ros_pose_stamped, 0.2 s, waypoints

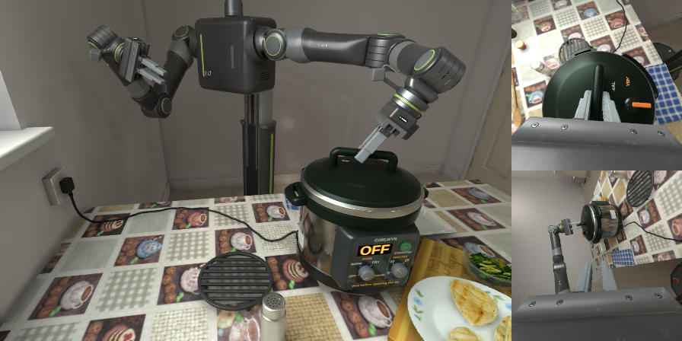R 485 98 1188, -23 87 -43, 13 -41 -90, 15. L 391 649 1053, 26 -48 -84, -93 -35 -8, 19. Camera 996 812 1281, -73 -54 -42, -60 80 0
right_pose: {position: {x: 0.4851, y: 0.0980, z: 1.1876}, orientation: {x: -0.837, y: -0.120, z: 0.064, w: 0.530}}
right_gripper: {position: 0.0153}
left_pose: {position: {x: 0.3908, y: 0.6493, z: 1.0529}, orientation: {x: 0.783, y: -0.554, z: 0.252, w: 0.126}}
left_gripper: {position: 0.0187}

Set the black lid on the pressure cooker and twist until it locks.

right_pose: {position: {x: 0.4864, y: 0.0996, z: 1.1873}, orientation: {x: -0.837, y: -0.122, z: 0.065, w: 0.530}}
left_pose: {position: {x: 0.3897, y: 0.6487, z: 1.0503}, orientation: {x: 0.728, y: -0.627, z: 0.236, w: 0.145}}
left_gripper: {position: 0.0003}
